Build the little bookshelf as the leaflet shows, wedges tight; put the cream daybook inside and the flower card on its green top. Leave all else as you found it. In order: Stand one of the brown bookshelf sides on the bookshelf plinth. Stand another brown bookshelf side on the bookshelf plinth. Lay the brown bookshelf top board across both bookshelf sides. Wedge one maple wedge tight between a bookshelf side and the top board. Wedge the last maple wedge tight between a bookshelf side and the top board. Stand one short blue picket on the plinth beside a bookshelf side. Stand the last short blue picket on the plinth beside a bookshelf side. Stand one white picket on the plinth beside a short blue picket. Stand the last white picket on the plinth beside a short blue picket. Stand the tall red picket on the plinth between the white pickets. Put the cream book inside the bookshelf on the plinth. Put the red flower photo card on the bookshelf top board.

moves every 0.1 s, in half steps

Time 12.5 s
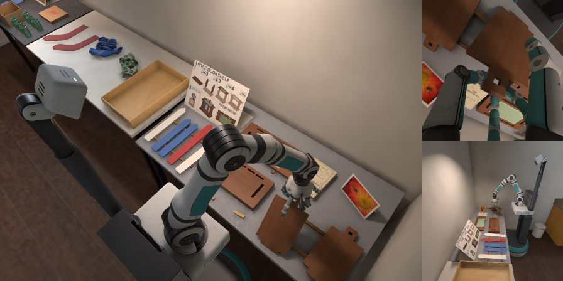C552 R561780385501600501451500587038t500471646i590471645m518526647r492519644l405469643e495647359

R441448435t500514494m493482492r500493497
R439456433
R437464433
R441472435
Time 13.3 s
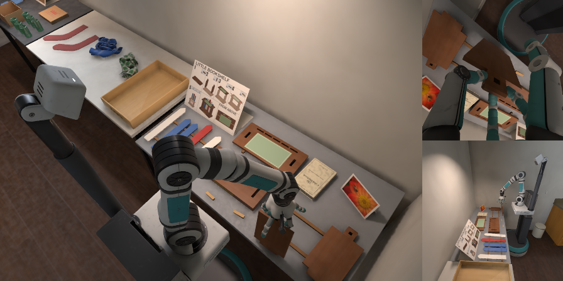C552 R538768361501600501451500587035t500471646i589471645m518526647r492513641l405469643e466636345

R488498486
hold
R500500498
Rm492482491r499500500
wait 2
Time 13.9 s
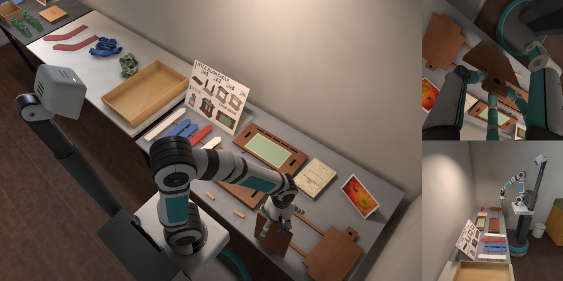C552 R538768360500600500451500587035t500471646i589471645m518526647r491513641l405469643e464636344

hold
R500498500
R500494500
R500490500
R500482504500498500500
R500478512500494500500
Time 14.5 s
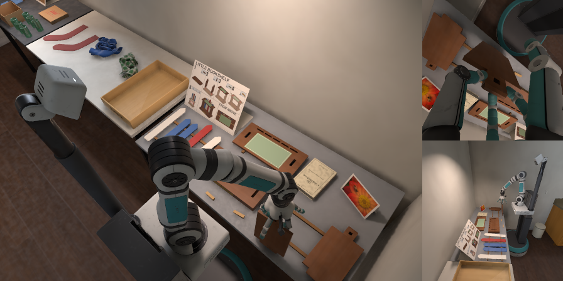C552 R538766361500600500450500587035t500471646i589471645m518526647r491513641l405469643e463636344

R498474524500490500500
R497470536500488500500
R493466550500482502500
R487466562500476502500
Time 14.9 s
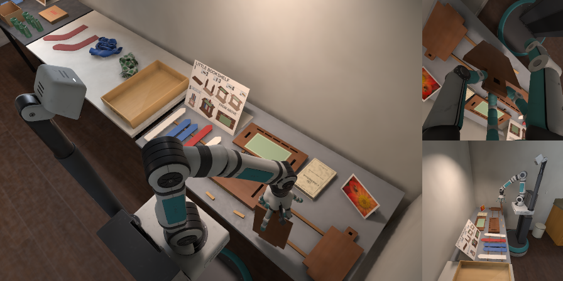C552 R537760369500600500442500581035t500471646i589471645m518526647r491513641l405469643e460636344

R481468574500472500500
R472470581502468500500
R462474585502466502500
R452476587502466502500
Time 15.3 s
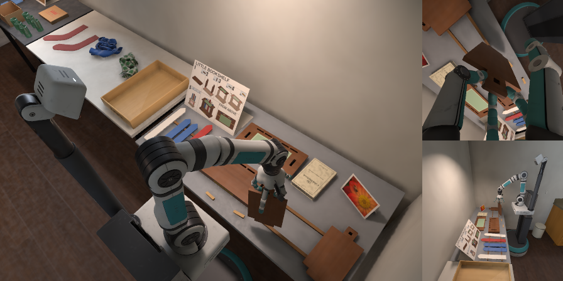C552 R531754387500600500424500565035t500471646i589471645m518526647r491513641l405469643e457636343

R446480587502464502500
R440482585500464502500
R434486583500464502500
R432488581502466502500
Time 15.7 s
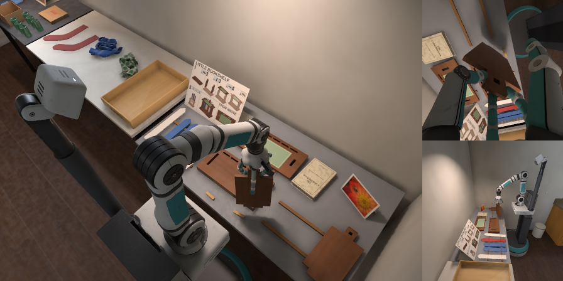C552 R518751406500600499409500542035t500471646i589471645m518526647r491513641l405469643e457636344

R432492581502466502500t500513495m492481491
R434494583502466502500
R434496585502466502500
R436496585502466502500
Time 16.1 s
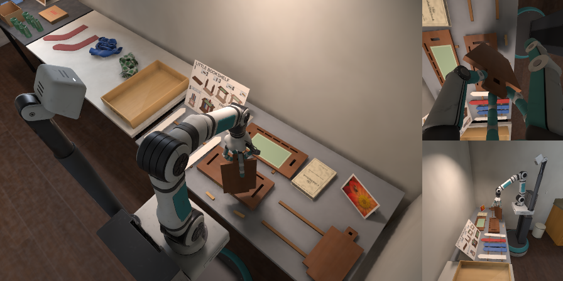C552 R503750425500600499402500518035t500470646i589471645m518526647r491513641l405469643e459636349

R436496585502468502500
R438496587502468502500
R438496587500468502500
R438498587500468502500
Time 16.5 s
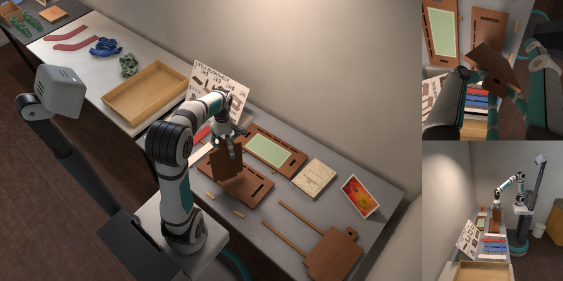C552 R489749444499600499400499493035t500470646i589471645m518526647r491513641l405469643e461638360

R440498585502468502500
R442496583502470502500
R444498579502472502500
R451502573502474500500
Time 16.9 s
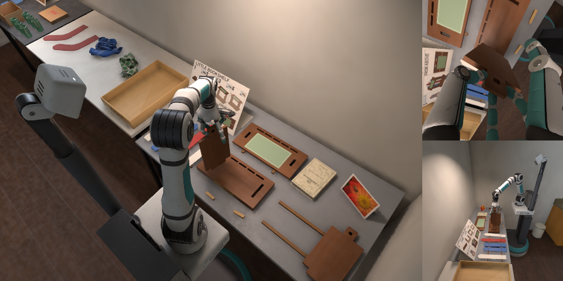C552 R476749464499600499405498470035t500470646i589471645m518526647r491513641l405469643e461642374

R459506563502478500500
R465508551502482502500
R473508537500486502500
R481508526500490500500
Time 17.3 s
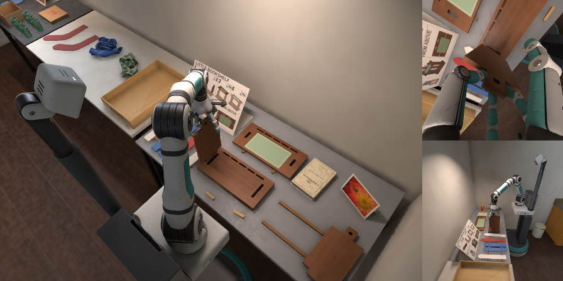C552 R468752476499600498410498456035t500470646i589471645m518526647r491513641l405469643e459647384

R490506514502494500500
R496506506502496500500
R498502500
R500500498
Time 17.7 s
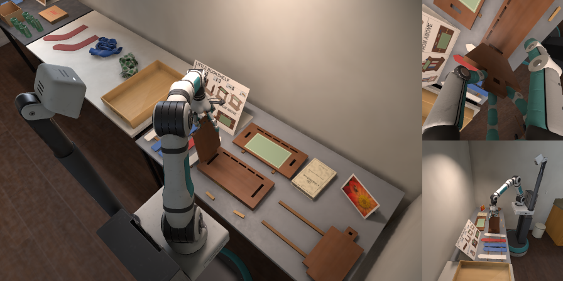C552 R467754479499600499412498453035t500470646i589471645m518526647r491513641l405469643e459648387

hold
R500498498
hold
R500496496
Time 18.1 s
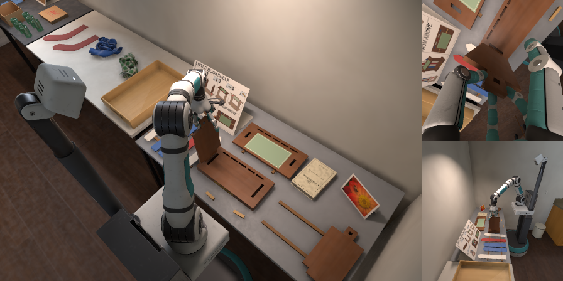C552 R467754479499600499412498453035t500470646i589471645m518526647r491513641l405469643e459648387

hold
hold
hold
hold
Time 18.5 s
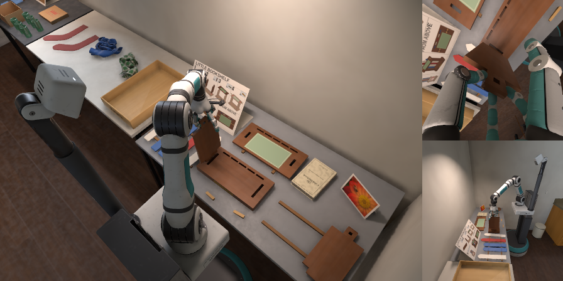C552 R467754479499600499412498453035t500470646i589471645m518526647r491513641l405469643e459648387

hold
R500496496
hold
hold
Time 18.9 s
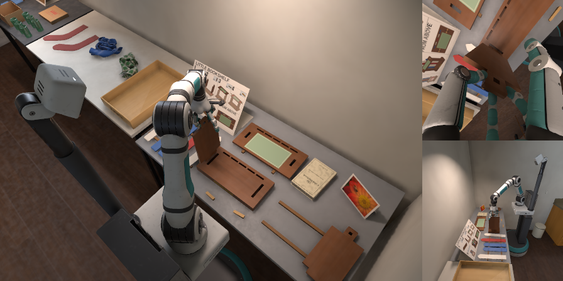C552 R467754478499600499412498453035t500470646i589471645m518526647r491513641l405469643e459648387

R502496496
R504496492
R504498490
R504498490
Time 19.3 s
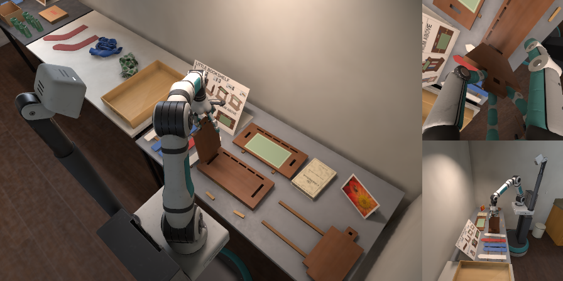C552 R467755478499600499412498453035t500470646i589471645m518526647r491513641l405469643e459648386

R504500490500500498500
R506500488
R504498488
R504498490502500500500
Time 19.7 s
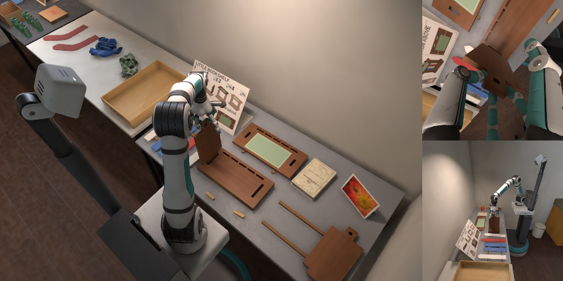C552 R468755476500600499412499453035t500470646i589471645m518526647r491513641l405469643e459647385

R504500494
R502500496
R500500496
R500502496
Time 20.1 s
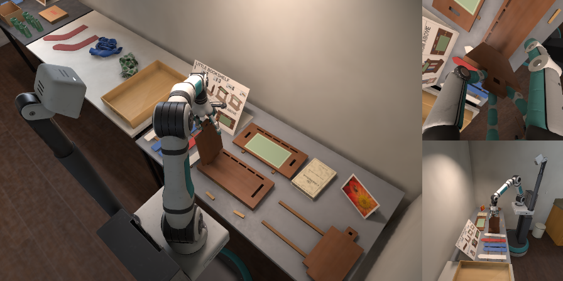C552 R469756476499600500412499453035t500470646i589471645m518526647r491513641l405469643e460647385

R500504496
R500506496
R500506496
R500506498
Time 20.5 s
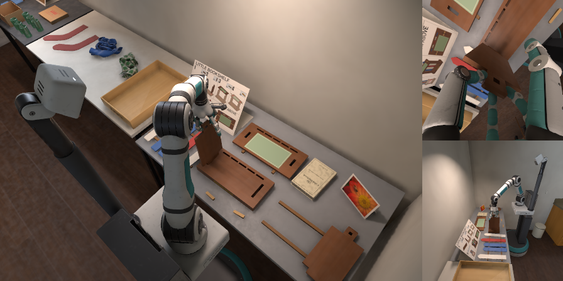C552 R469758475499600500412499453035t500470646i589471645m518526647r491513641l405469643e460647386

R500504498
R500502496
R502502496
R504500494
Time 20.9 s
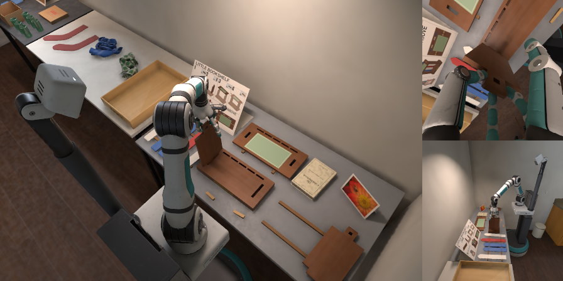C552 R469760475499600500412499453035t500470646i589471645m518526647r491513641l405469643e460648386

R504500492
R506500492
R506500490
R506500490
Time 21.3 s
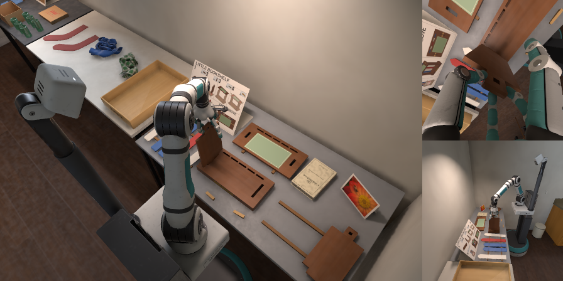C552 R470761474499600500412499453035t500470646i589471645m518526647r491513641l405469643e460648386

R508500490
R508502490
R506502492
R504502494
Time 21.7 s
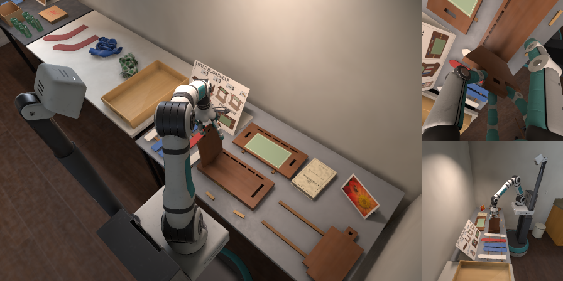C552 R472762473499600500412499453035t500470646i589471645m518526647r491513641l405469643e461647386

R502506494
R500506496
R500504496
hold
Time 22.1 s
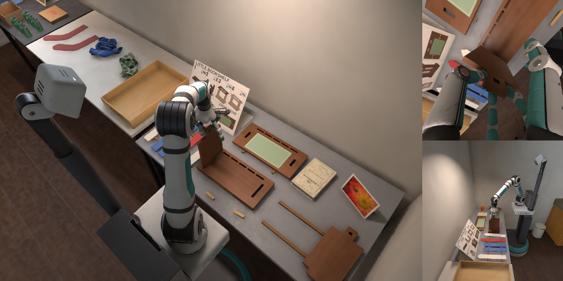C552 R472764473499600500412499453035t500470646i589471645m518526647r491513641l405469643e461648386

R500498496
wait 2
R500500498t500507497m496490496l497499498
Rt500499500m500499500l499500500
Rm501500500
Rt500499500m501500500r499501500
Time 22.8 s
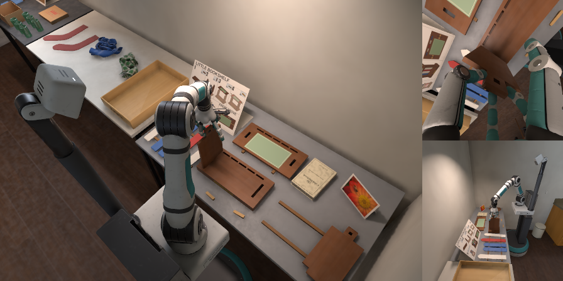C552 R472764473500600500412499453038t500469647i589471645m519528647r491513641l405470643e461648387

Rm500500499r499502500
Rt500499500i502499499m500500499r498503501
R500498496t500495500i506498497m503503500r495507502l496498497
Rt500491500i512496493m506506500r490514504l490496493
Rt500491500i513496492m506507500r489515504l488496491
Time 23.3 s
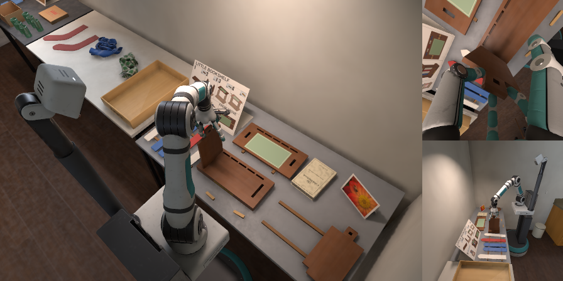C552 R472764473500600500412499453053t500462647i597469641m523531647r484522644l399467639e461648387

Rt500495500i513496491m503504500r491512503l488496491
Ri510497493m500501500r494508502l492497493
Ri508497494m499499500l493498494
R500494496i506498496l496499497
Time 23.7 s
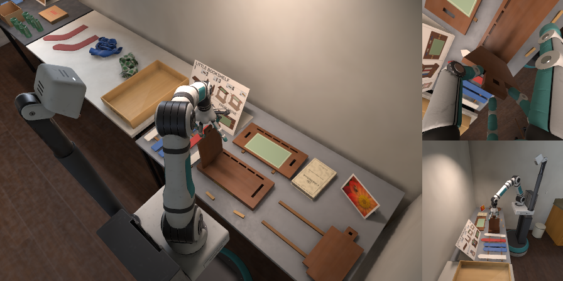C552 R472764473500600500412499453065t500459647i609465632m524534647r477532646l390464632e461648386

R500490496i504498496l496499497
R500482496i502499498
R502472496i501500498
R508464492504502500500i504499496
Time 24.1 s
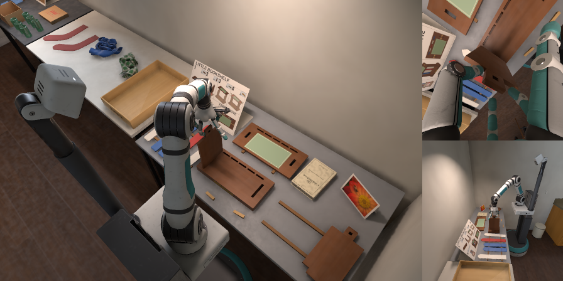C552 R472760472500600500412500453065t500459647i610464632m524533647r476532647l388464630e461647385

R516460486508504498500i504499496
R527464475512508498500i504499496
R541468465516512496500
R557478455522516494500
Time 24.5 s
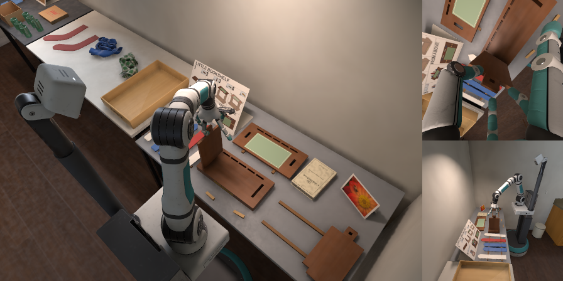C552 R480753467502599511408506460065t500459647i611464631m524533647r476532647l388464630e461642374

R571490443528520493500
R581502434532524491500
R587508430534526489500
R591514428534526487500
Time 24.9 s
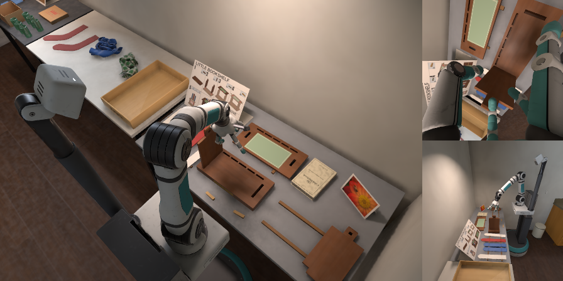C552 R498754454513593534404520481065t500459647i611464631m524533647r476532647l388464630e460637356

R593520428532528485500
R595526428530530485500
R595530428526530485500
R595534430522528486500
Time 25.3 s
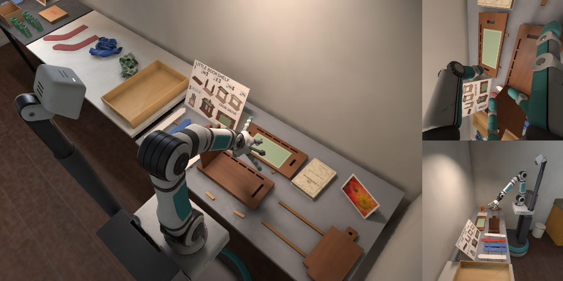C552 R519759439532582548406532508065t500459647i611464631m524533647r476532647l388464630e459636349

R597538432518528486500
R601540428514528488500
R603540426510530488500
R599542430508530492500
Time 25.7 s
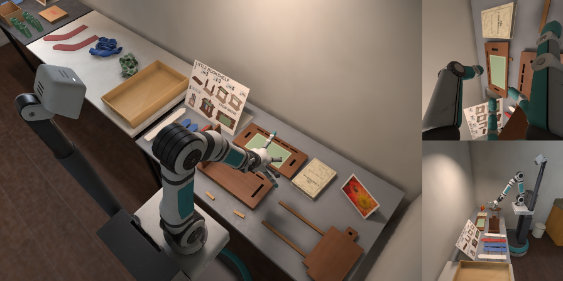C552 R540768424548574547413537531065t500459647i611464631m524533647r476532647l388464630e467637354

R597542432506530496500
R597542434502530498500
R597542434500530502500
R597544434498528508500
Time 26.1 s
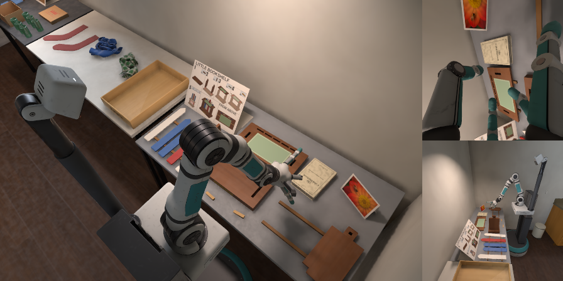C552 R561777410557573538421535550065t500459647i611464631m524533647r476532647l388464630e482642359

R597544436496528512500
R597544436494528516500
R595546436494528520500
R577538448496524518500
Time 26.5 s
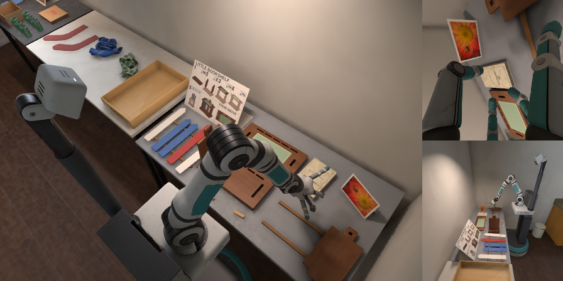C552 R582787396553582524429528564065t500459647i611464631m524533647r476532647l389464630e497649360

R545522469496514512500
R522508482498506506500
R516506486498506504500
R516508484498506504500
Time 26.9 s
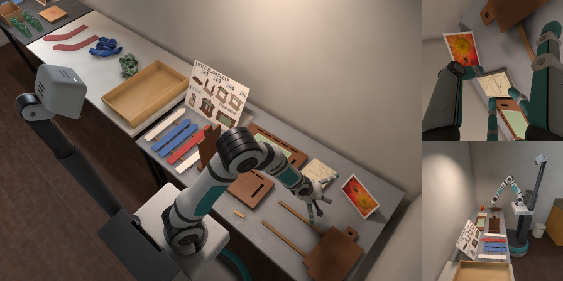C552 R587790392550585519431525568065t500459647i611464631m524533647r476532647l388464630e503652360

R518506486500504504500
R518506486500504506500
R518506486498506506500
R516506486498506506500
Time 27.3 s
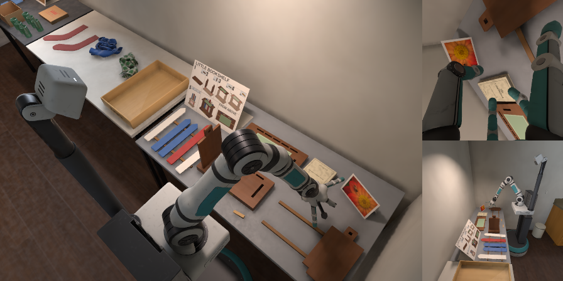C552 R591792389547587516433523571065t500459647i611464631m524533647r476532647l388464630e506654360

R516506488500504506500
R516508486500504506500
R535516475500510512500
R567532455498518524500
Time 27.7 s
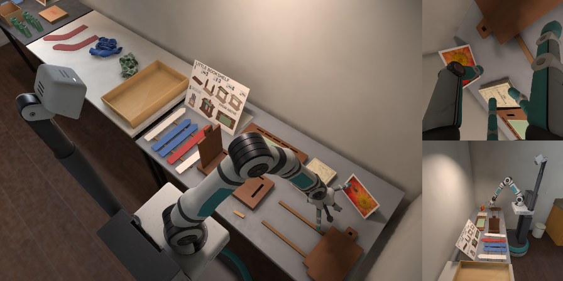C552 R597796385540591513436518575065t500459647i611464631m524533647r476532647l388464630e511657359

R585542444495524532500
R587542442495526534500
R579538446495524532500
R569536451495520528500
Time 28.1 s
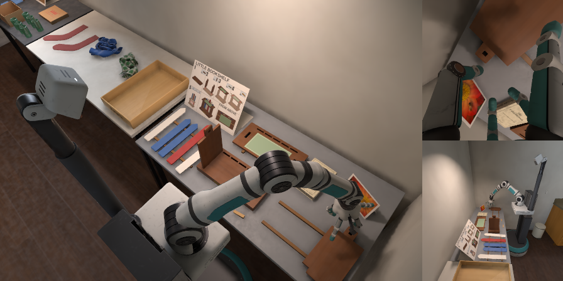C552 R616806372517598504448506585065t500459647i611464631m524533647r476532647l389464630e527675356

R561534459495518526500
R551532467496516522500
R539530475498512516500
R524526482498508510500
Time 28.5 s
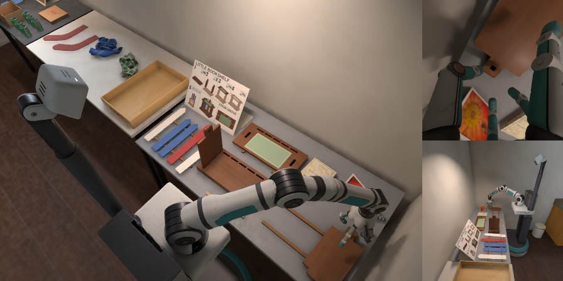C552 R625814366501600501457500590065t500459647i611464631m524533647r476532647l389464630e538695354

R514520488498504506500
R506512496500502502500
R500508500
hold
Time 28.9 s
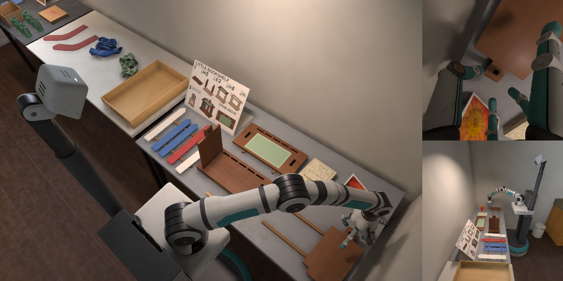C552 R627817365499600500458499591065t500459647i611464631m524533647r476532647l389464630e540702353

hold
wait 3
R496496502
R496496504
hold
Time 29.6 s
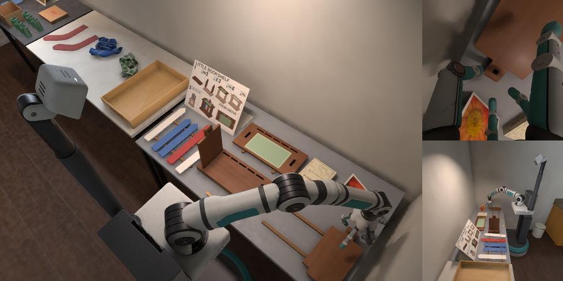C552 R627817365500600500458500591065t500459647i611464631m524533647r476532647l389464630e540701353

hold
hold
R496504500
R496512502
R498524504
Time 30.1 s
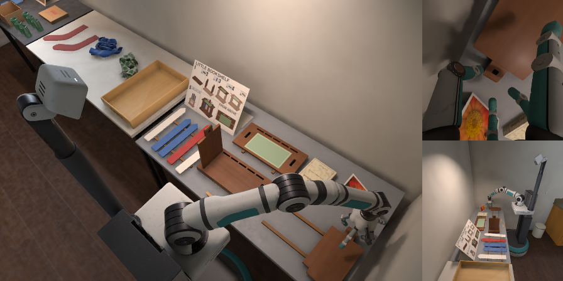C552 R627818365500600500458500591065t500459647i611464631m524533647r476532647l389464630e540702353

R498534504
R498542502
R496544502
R498534502500498498500
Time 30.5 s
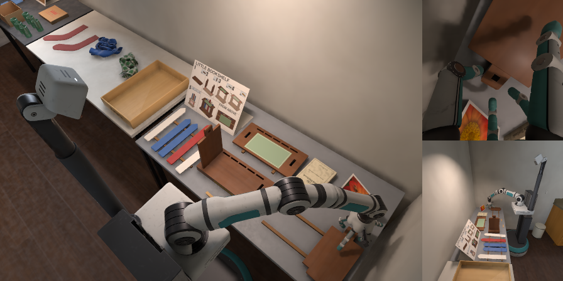C552 R627827366499600500458500591065t500459647i611464631m524533647r476532647l389464630e542709354

R498524500
R498514500
R498506500
R498500500
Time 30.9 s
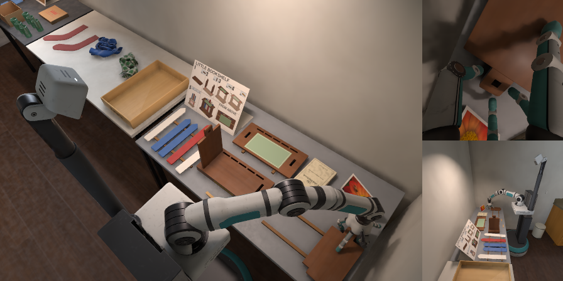C552 R627831366500600500457500590065t500459647i611464631m524533647r476532647l389464630e542712354

hold
hold
hold
Rt500504500i502499498m498497500r502497500
Rt500507500m496494500r504495500
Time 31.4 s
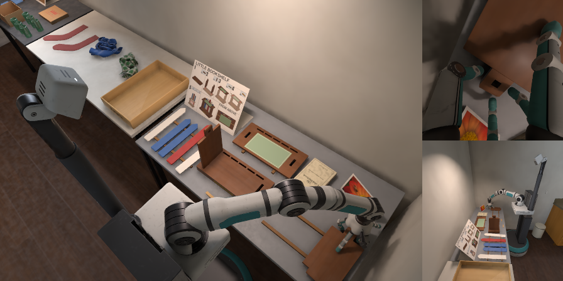C552 R627832366500600500457500590062t500461647i610464632m523532647r477531647l389464630e542712354

Rt500510500m494492500r506492500
Rt500511500m493491500r507491500
Rt500502499m499498499r501499499
Rt500506497i501500499m497495498r503496498l501500500
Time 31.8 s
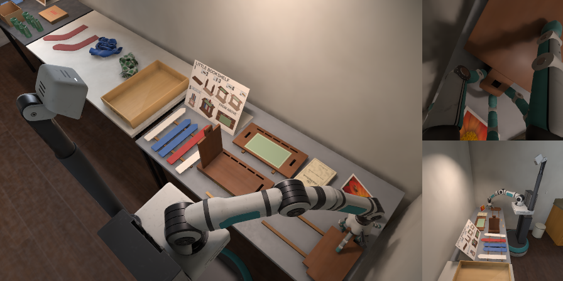C552 R627831366500600500457500590047t500468647i611464631m519527647r482524646l389464631e542712354

Rt500512494i498501502m494491495r504494496l503501503
Rt500515493i494502505m492488494r507491495l506502505
R498494500t500513494i493502506r505493496l506502505
R498488500t500513494i493502505m492487494r506494497l506502505
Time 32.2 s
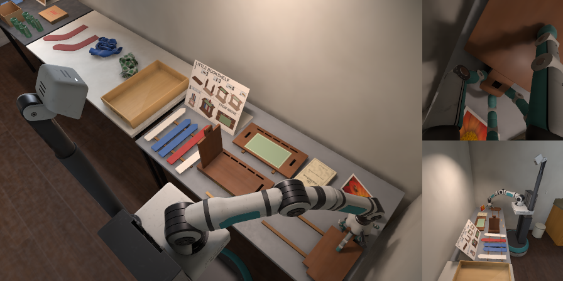C552 R627831366500600500457500590042t500471645i606466635m518527646r484521644l395466636e542712354

R496476498t500513495i494502505r506495498l506502504
R494462496i495502504m492486494l504501503
R490446492i494502504r506496498
R486428488i497501502
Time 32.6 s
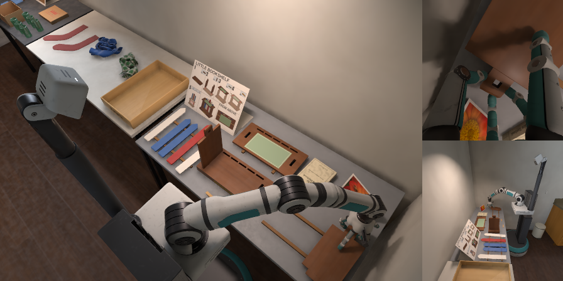C552 R625822365500600501457500590042t500471646i599468641m519527647r484520644l401468641e541705354

R480414484
R474406479i498500501m491485493r506498498
R469404473
R465406467
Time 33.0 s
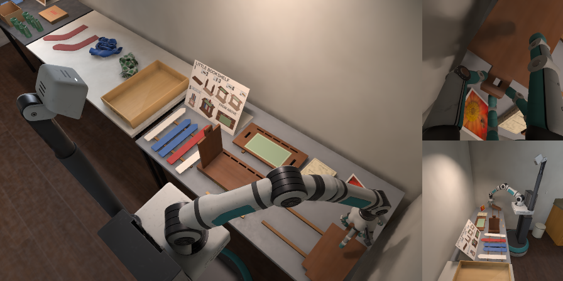C552 R620802360501600501457500590041t500471646i597468642m519527647r486519644l400467640e535687351

R459410463i498501501r505499499
R455416459
R449422453i498501501m492484492r502500499
R445428449i498501501m492483492
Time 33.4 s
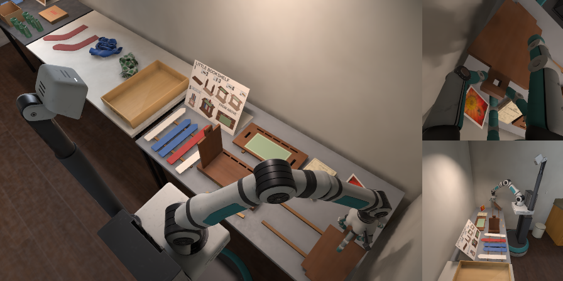C552 R610785350501600501457500590039t500471646i595469643m518527647r489519643l400467640e525669346

R439434445
R435442441i497501501m494484493r500496499
R433450439
R433458439
